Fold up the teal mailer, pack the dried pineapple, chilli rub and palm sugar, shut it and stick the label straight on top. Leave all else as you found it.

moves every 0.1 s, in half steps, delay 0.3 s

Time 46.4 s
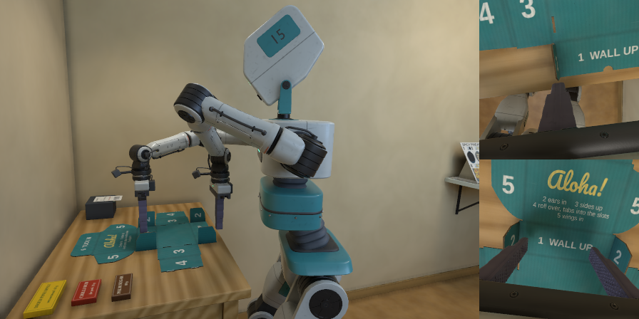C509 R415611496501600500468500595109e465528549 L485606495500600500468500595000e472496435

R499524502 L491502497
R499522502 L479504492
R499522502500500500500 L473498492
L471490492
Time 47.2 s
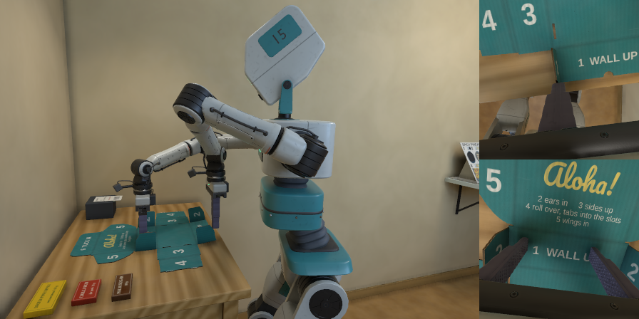C509 R414619496499600500469500595109e465532548 L480604494501600500468500595000e471496430

L447498481
L449506481e500502489
L451512482
L453516483
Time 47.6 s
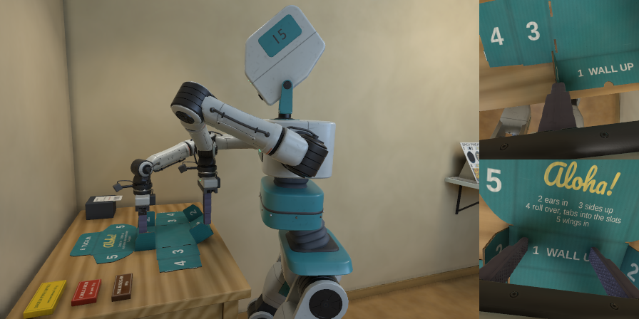C509 R414619496499600500469500595109e465532548 L472599491501600501468499595000e471496424

L457520484
L461520484
L463524484
R502516501 L465530485
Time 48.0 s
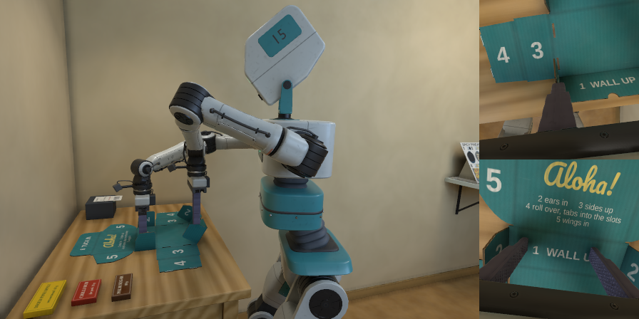C509 R414619496499600500469500595109e465532548 L463599488500600500468500595000e471497422

R502482501 L469534486
R502440501 L474530489
R499404504 L489504496
R495402509 L493476502e505484504
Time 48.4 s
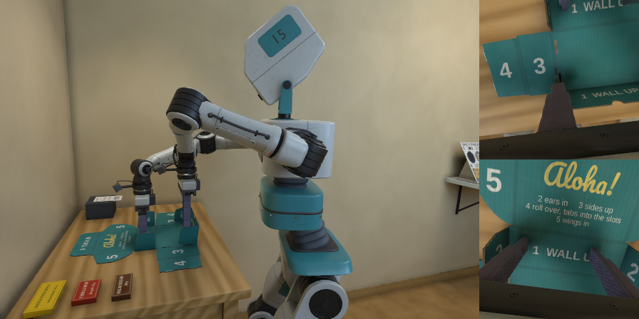C509 R415618496500600500468500595109e465532549 L454602485500600500468499595000e470501420

R476422530 L496454516e509472512
R462442552 L500450528e508474518
R449470569 L503470522
R447492570
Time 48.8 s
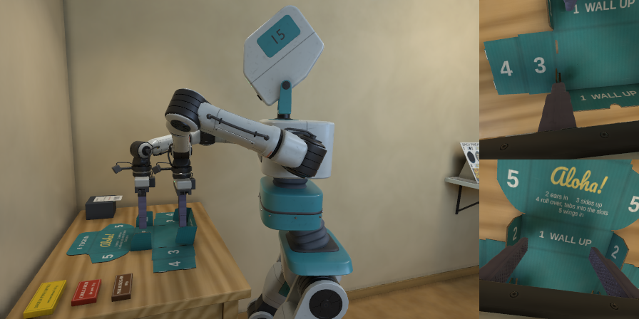C509 R412598499500600500468500595109e465521552 L453597486500600500468500595000e471499420

R466502545
hold
L501500498
hold
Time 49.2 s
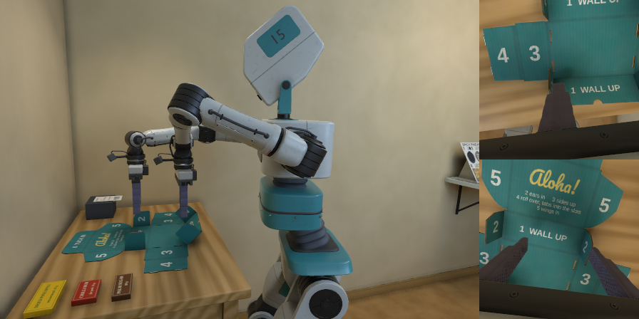C509 R403594512500600500468501595109e465521554 L453594489500600500468500595000e471497422

hold
hold
R488502510500502500460 L490504528495504513540
R473506520500504500460 L478508556492508529540
R469508527500506500460 L473514567489510536540
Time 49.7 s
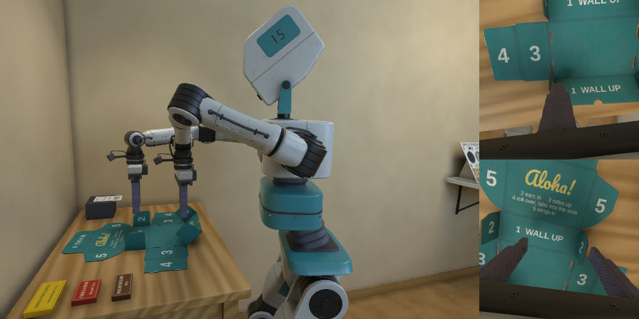C509 R403594512500600500468500595109e465521554 L453593489500600500468500595000e471497422

R469506527500506500500 L474522559490508533540
R473506522 L484544539494506521540
R477504515501502503460e499518474 L490564522499502508540e500516528
R485504512501502503460e500522487 L496560511501500503540e484548513
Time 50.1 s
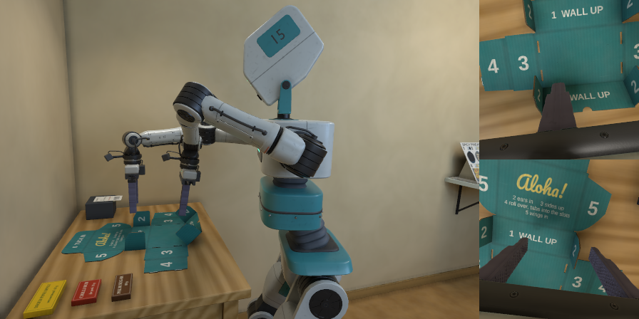C509 R397595517500600500471500596099e465524548 L449596500480598494474501596017e473495440

R495502507502502501460e503516497 L498530506499500502540
R499502502500502500460 L500508500500500500524
R500498500500500500460
R500500500500500500460
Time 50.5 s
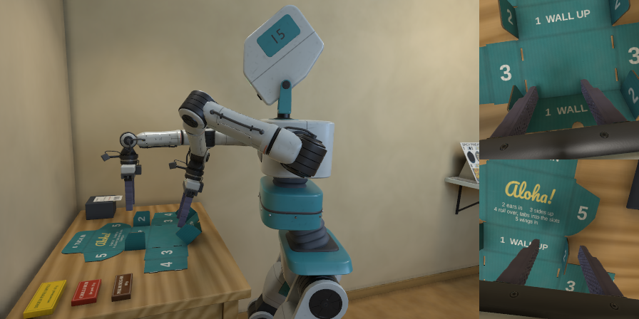C509 R394596520500600500473500596069e465528545 L447607504474596493475501597097e471503446

R500500500500500500470 L500502500
hold
hold
hold
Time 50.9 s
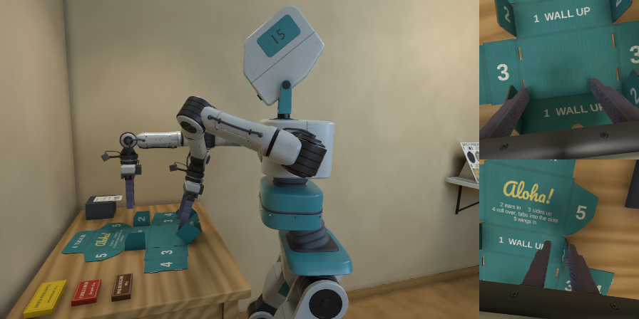C509 R394596520500600500473500596024e465528545 L447607504474596493475500597110e471503445

R484514515499504508500 L498534499e489536496
R470530530497506514500 L498566499500502500500e479572492
R482546525498504510500 L498568499e482574491
R504548512 L498546499
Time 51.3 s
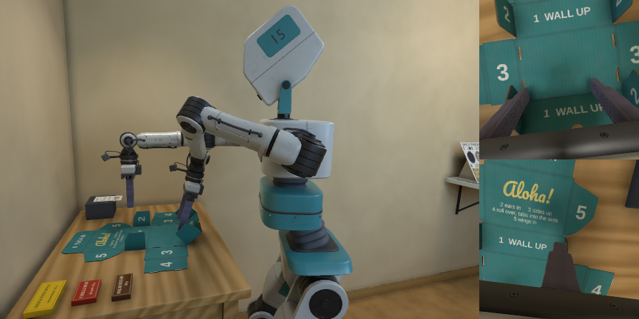C509 R393596520499600500473500596000e465528547 L447608504473596493475500597110e470506445

R518532504499500502500 L498524499
R521514506
R521500508
R525492507
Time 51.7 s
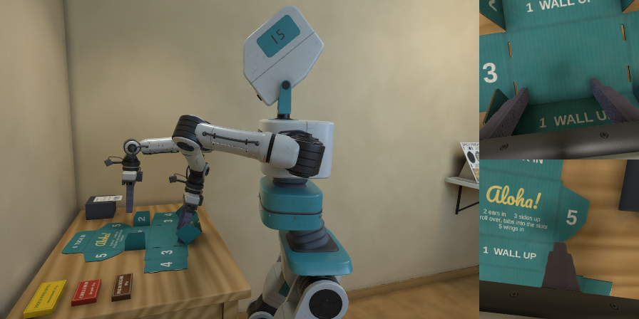C509 R392605525493600499476499597000e465533555 L446618504473596493476500597110e468516444

R533490510
R540492513
R545496512499500496500
R546500513499500497500
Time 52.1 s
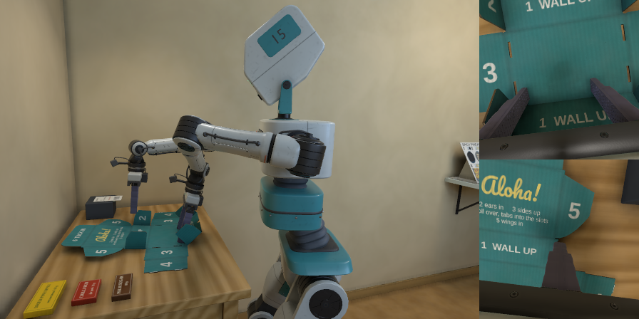C509 R395603525490600498476499597000e467531565 L446618504473596493476500597110e468516444

R546506513500500500500
R546510515499500502500
R546516515499500504500
R544520514498500506500
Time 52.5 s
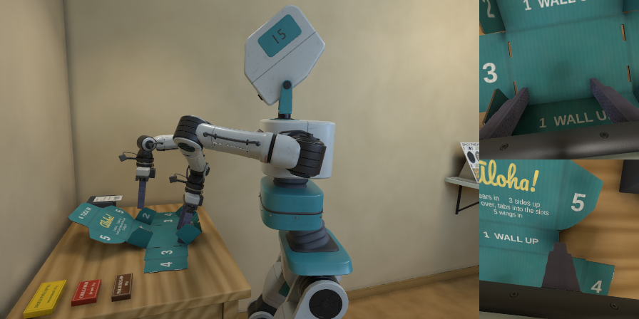C509 R403599527488599497476500597000e471529577 L446618504473596493476500597110e468516444

R542524513498500506500
R540528513498500506500
R538530512498500506500
R533532510498500506500
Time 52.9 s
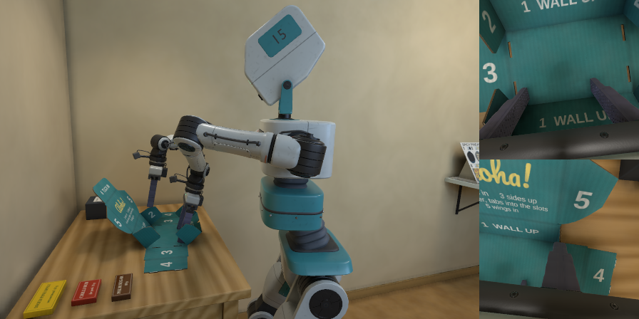C509 R412598530481598496476499597000e477529588 L446618504473596493476500597110e468516444

R531534509
R528538510
R516532508
hold
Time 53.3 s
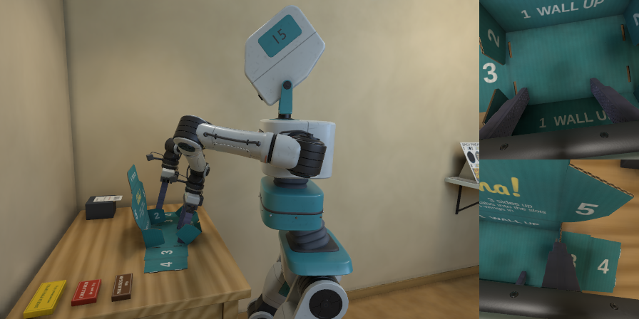C509 R420601531475597494476500597000e482531596 L446618504473596493476500597110e468516444

hold
L499496497501500496460
L499470497503500492460
L497446501503500492460
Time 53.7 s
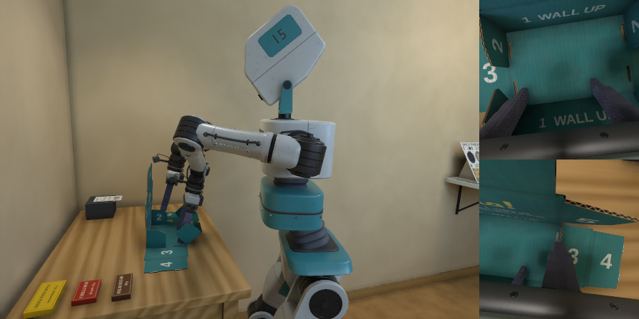C509 R423603532474596494476500597000e484531597 L446618504473596493476500597110e468516444

L499438502501500492500
L497440501501500492460
L498442499501500492460e504470484
L500444494501500492460e505468481
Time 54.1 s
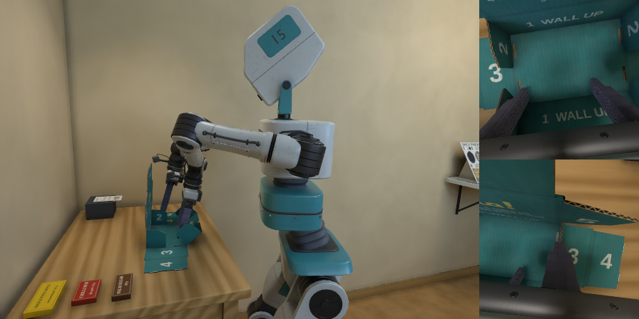C509 R423603532474596493476500597000e484531597 L447610504478597495476500597098e468512440

L505448487503500492460
L513462471501500492466
L518480457501500492500
L520494450501500492500
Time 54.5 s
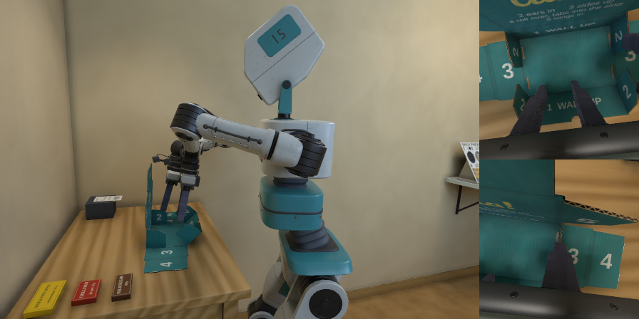C509 R423603532474596493476500597000e484531597 L447597503483599496476500597023e469506435

L523504449502500490500
L522508451502500490500
L518512456501500492500e503500456
L514518469e503500475
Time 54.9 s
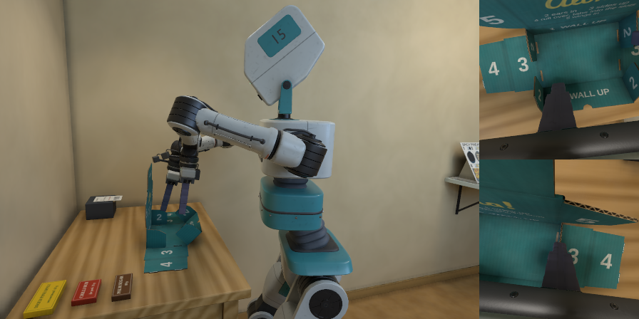C509 R423603532474596493476500597000e484531597 L451593494489599497476500597000e469504423

L506522483
L501522492
L497518497
L482514498
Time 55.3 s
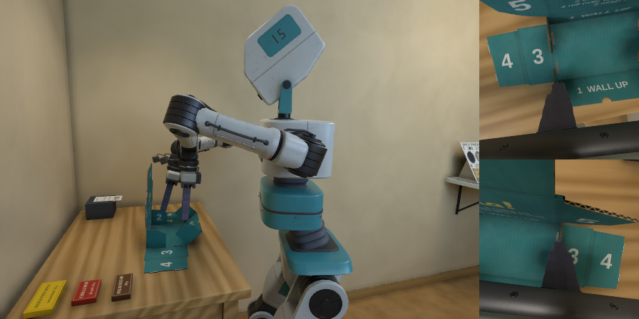C509 R423603532474596493476500597000e484531597 L455596485493600498476500597000e469504416

L467514492
L459518489
L459520489
L463524491
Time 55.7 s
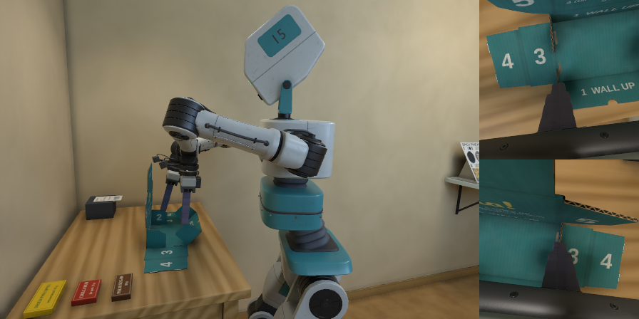C509 R423603532474596493476500597000e484531597 L453598484493600498476500597000e469506416

L463528491
L467532492
L470534493
L484530496e497510509
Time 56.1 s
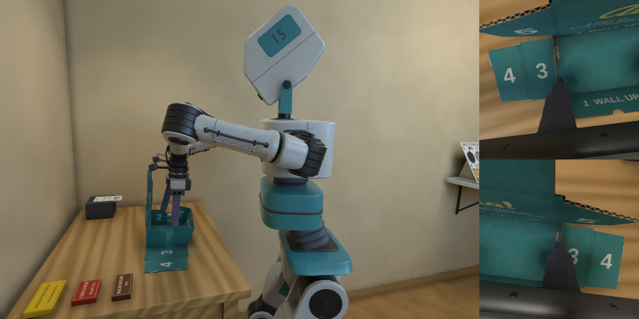C509 R423603532474596493476500597000e484531597 L445601482493600498476500597000e468510415

R505520504 L497522501e498506506
R505492504 Le499506504
R505464504 L502520501
R496460501
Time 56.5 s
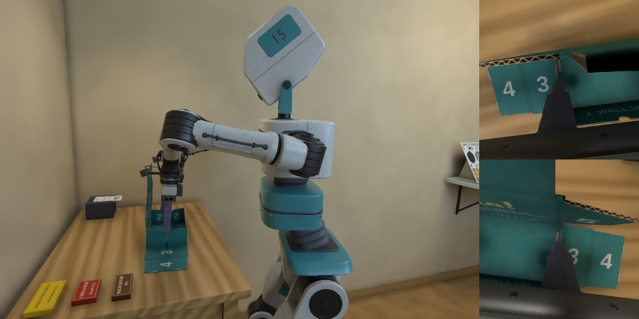C509 R423603532474596493476500597000e484531597 L440605481493600498476500597000e467512416

hold
hold
hold
hold
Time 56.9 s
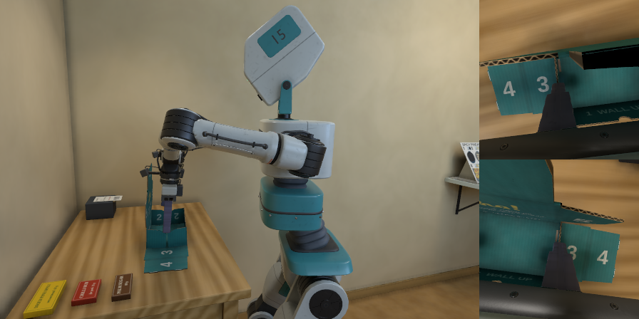C509 R424597533476597494476500597000e483529597 L440605481493600498476500597000e467512416

hold
R496502501
hold
hold
hold
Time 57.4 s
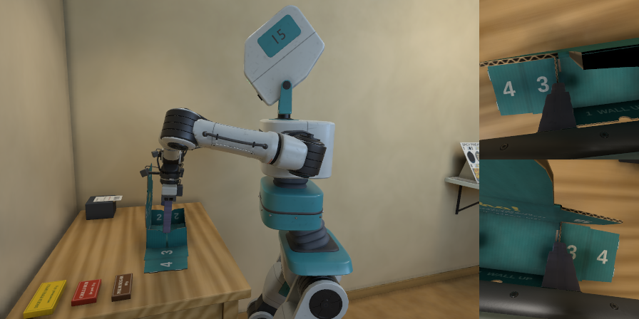C509 R423597533476597494476500597000e483529597 L440605481493600498476500597000e467512416

R494506547498502489540
R490510592498504476540
R488514608496506471540
R490518603496506471540e509498510
R490536590497504478540
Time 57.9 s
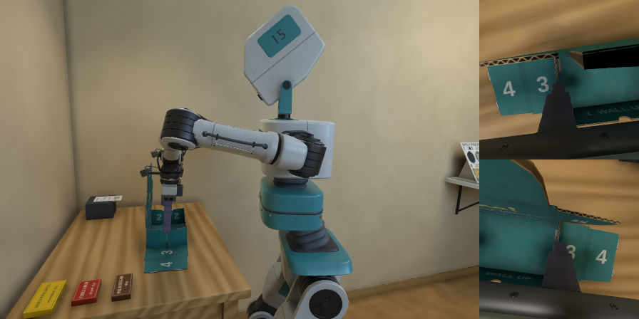C509 R422598539482598494477502597000e485529600 L440605481493600498476500597000e467512416

R491554571498504487538
R496572541501502492500
R497572514
R498560499 L503520497
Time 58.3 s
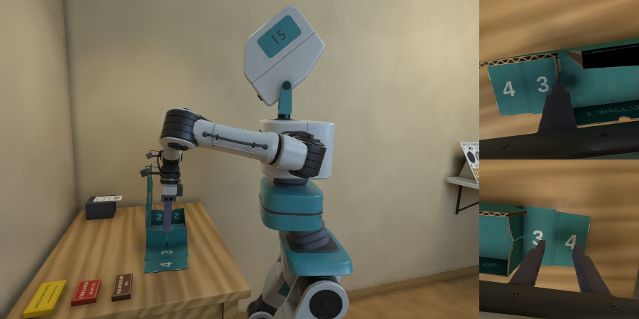C509 R420606561501600491482509598076e487531601 L440605481493600498476500597000e467512416

R499542496501500503500 L505520493
R500522494 L506520489
R502508490 L507520488
R503504486 L506520489
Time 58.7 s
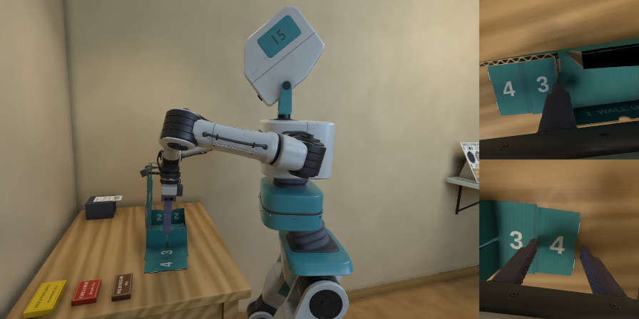C509 R420617563502600492482509598076e486536599 L440605481493600499476500597000e468512415

R504504484
L505520491
R501504492
hold
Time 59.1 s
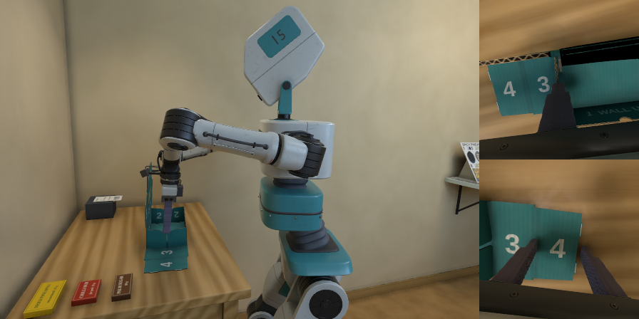C509 R421618562501600493482507598076e486536599 L440605480492600499476499597000e468512414

hold
R500494494
R500482494
R500468494496500499500 L504520495
R500460489494500498500 L502520501
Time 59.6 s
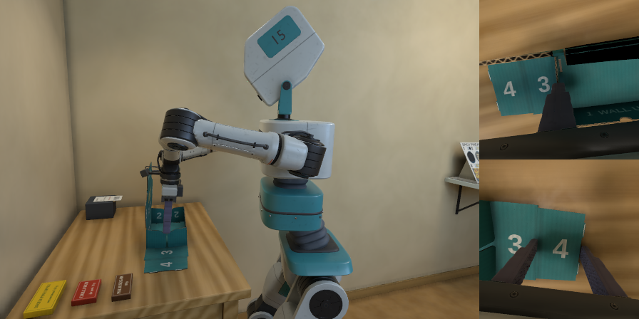C509 R421618561501600493482508598076e486536599 L440605480492600499476499597000e468512414

R502454484492500497500 L502520505
R504452478490500498500 L502520507
R505448474488500498500
R505446468488500498500
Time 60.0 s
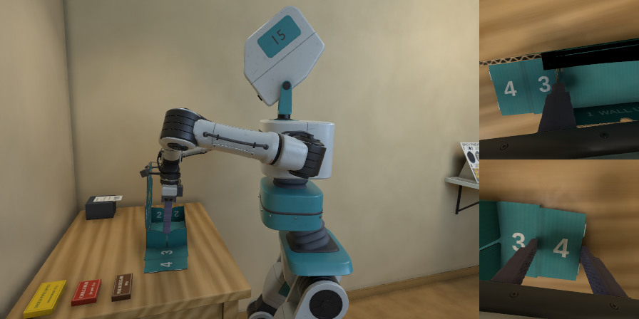C509 R421611560502600491482510598077e486534600 L440605481492600499476499597000e468512415

R509444458
R511440447
R513444436504500499500
R514450437510500502500e477468475
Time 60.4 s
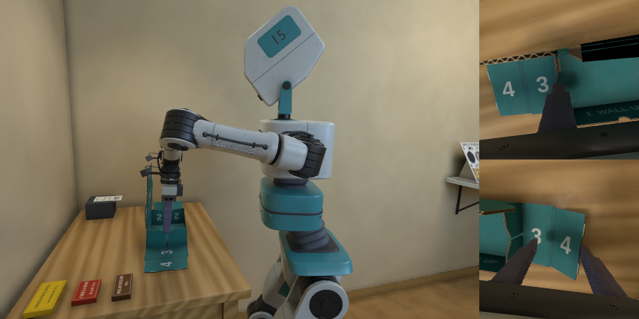C509 R422600556503599484482516597077e486530601 L440605481492600498476500597000e467512416

R516462433514500503500e472470466
R514472437516500504500e471474462
R508486460510500502500
hold
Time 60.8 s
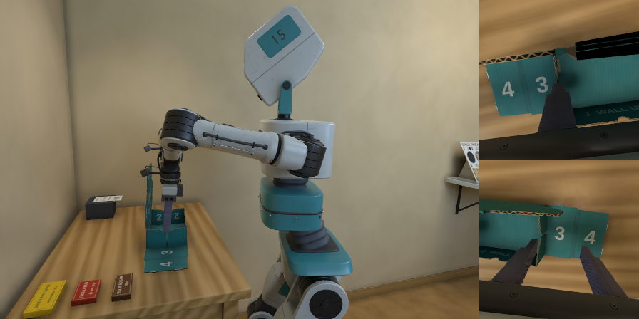C509 R426588542502599489482511598076e482524595 L440605481492600498476500597000e467511416

R498502499
hold
hold
hold
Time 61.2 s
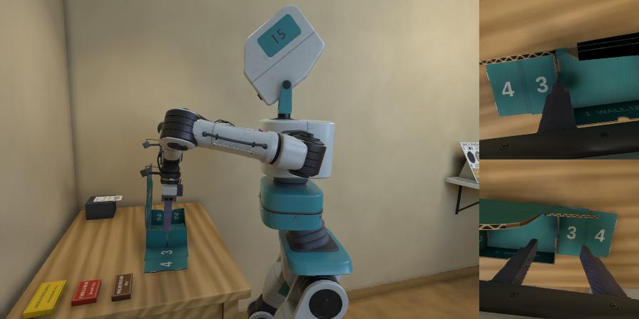C509 R427586535501600496482505598076e479522592 L440605481492600498476500597000e467512416

R489522543498500499500
R478544584
R474556601496500499500
R474556595496500499500
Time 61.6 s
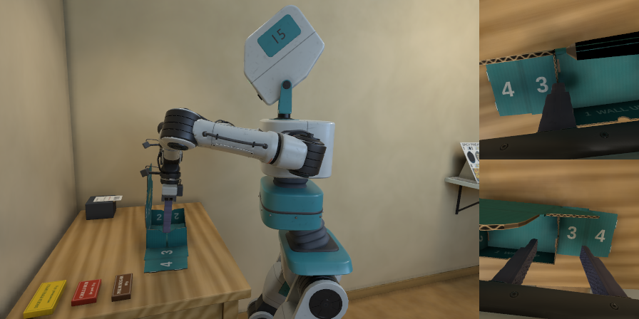C509 R426587538501600495482505598076e480523593 L440605481492600499476499597000e467512416

R479566582
R483578564498500499500
R491582537
R495578513
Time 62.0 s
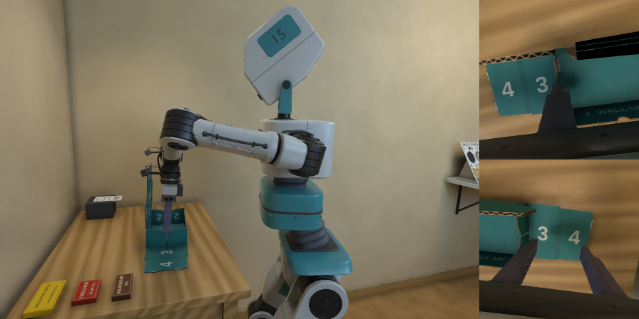C509 R421600558502600492482508598076e486529600 L440605481492600498476500597000e467512416

R498564499 L504520495
R499546496 L505520491
R501524492 L507520488
R500506489 L507520486
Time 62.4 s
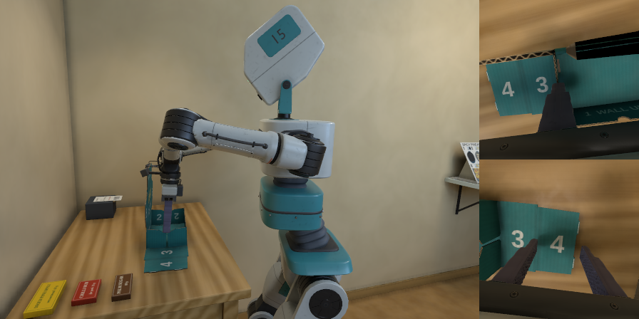C509 R420616563502600491482509598076e486536599 L440605481492600499476500597000e467512416

R500506487 L507520488
R502504484
hold
R502504490
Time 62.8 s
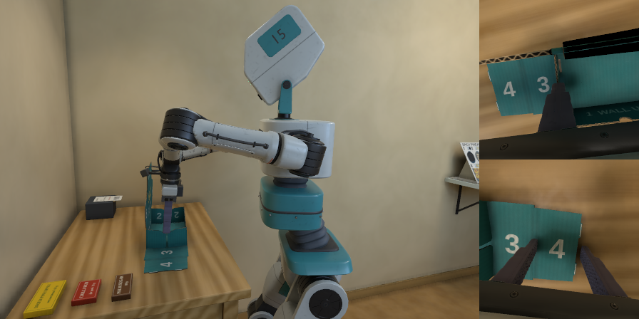C509 R420618563502600493483507598077e486537599 L440605480492600499476499597000e468511414

hold
hold
R501494492
R501482492
R500468494496500501500 L504520495
